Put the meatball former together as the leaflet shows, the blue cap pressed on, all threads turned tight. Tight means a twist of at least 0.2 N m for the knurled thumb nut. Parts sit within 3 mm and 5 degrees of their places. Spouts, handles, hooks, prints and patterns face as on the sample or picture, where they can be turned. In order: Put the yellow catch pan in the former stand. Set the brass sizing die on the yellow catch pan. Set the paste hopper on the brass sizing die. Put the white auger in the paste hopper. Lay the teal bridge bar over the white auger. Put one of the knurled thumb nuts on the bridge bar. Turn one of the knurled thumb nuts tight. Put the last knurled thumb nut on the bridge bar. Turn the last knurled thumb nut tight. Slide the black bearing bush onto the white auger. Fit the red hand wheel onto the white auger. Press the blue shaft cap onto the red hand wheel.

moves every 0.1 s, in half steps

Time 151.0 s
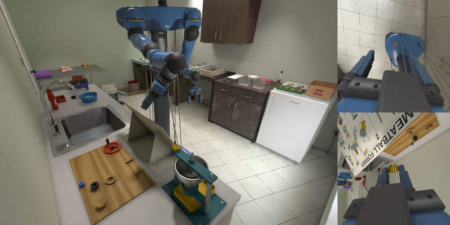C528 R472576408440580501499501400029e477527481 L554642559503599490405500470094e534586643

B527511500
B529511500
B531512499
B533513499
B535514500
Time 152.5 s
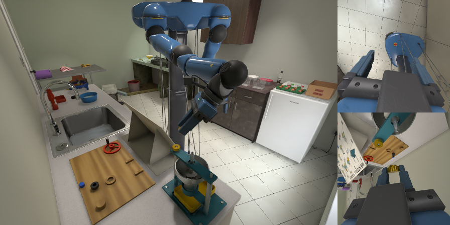C528 R511576361440580501499501400029e515527434 L592643512502600490404500470094e572586596

B528511499
B526510499
B524509500
B521508500
B518507500
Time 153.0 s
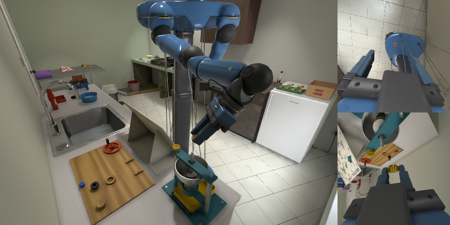C528 R520576349440580502499501400029e524527422 L601643500502600490404500471094e582586584

B515506500
B512505500
B508503500
B504502500
hold
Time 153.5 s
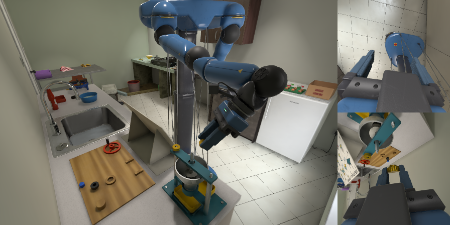C528 R524576344440580502499501400029e528527417 L605643495502600491404500471094e586586579

hold
hold
hold
hold
hold
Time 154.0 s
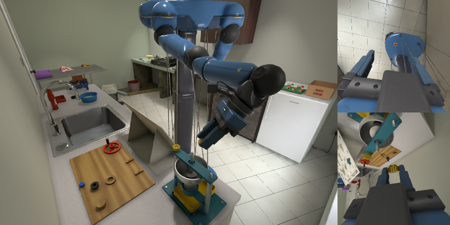C528 R523576344440580501499501400029e528527417 L605642495503599490404500471094e586586579

R504504498501496502500
R505508497500490504500
R509512496499482507500
R513520494499476507500
R514526493498472510500
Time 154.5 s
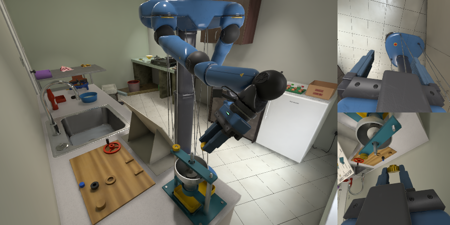C528 R525579343437577494511501401029e530534420 L605643495503599490404500471094e586586579

R517530494497468512500
R514536493497466512500
R511538495496466511500
R509538491497466508500
R508538489497468508500
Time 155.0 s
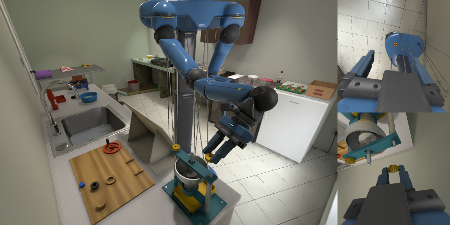C528 R529589341435570471542502409029e531553429 L605643495503600490404500471094e586586579

R509534491496470506500
R512530492495474504500
R510522493497480504500
R506518495497486504500
R502516499
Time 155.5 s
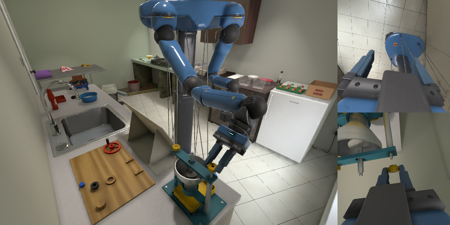C528 R532597339440566455561501421029e529563435 L605643495503600490404500471094e586586579

R500516500500498500500
R500510500
hold
hold
hold
R498506501
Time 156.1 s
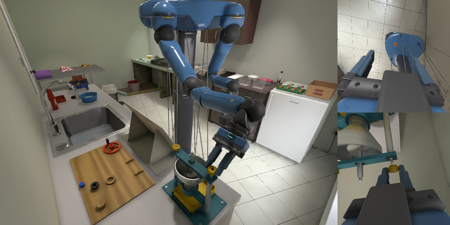C528 R532599339440566455561501421029e529564436 L605643495503600490404500471094e586586579

R497512504
R497518504
R498518501
R500512500
hold
